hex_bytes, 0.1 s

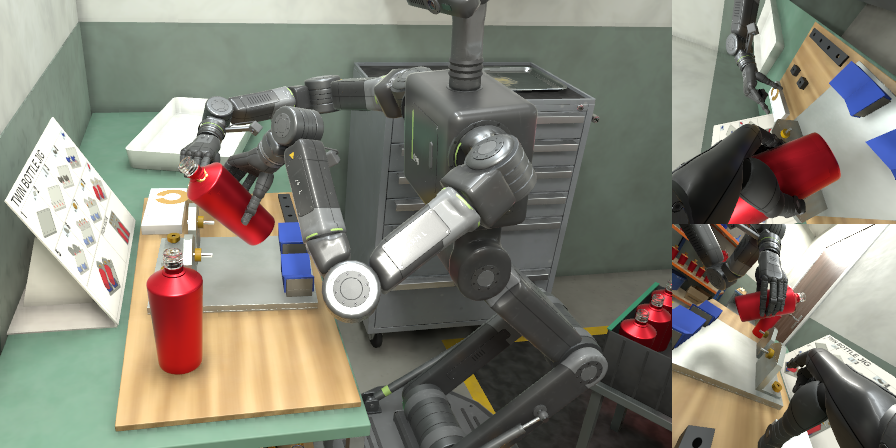R -270 651 1382, -6 86 -50, -10 -50 -86, 72, tips 15 -12 123, 15 106 124, 6 44 74, -10 40 66, -22 39 59. L -159 583 1163, -40 87 -28, 43 -9 -90, 73, tips 15 -2 125, 21 -92 128, 5 -89 126, -12 -89 122, -27 -98 105. Base. Camera 762, 2 46 89, 100 -5 0

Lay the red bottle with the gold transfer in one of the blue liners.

8008008008008008004118008008008008008008008008008008008008008008007F17C27F58158BB83B64A800800800800800800800800800800800800800800800800800800
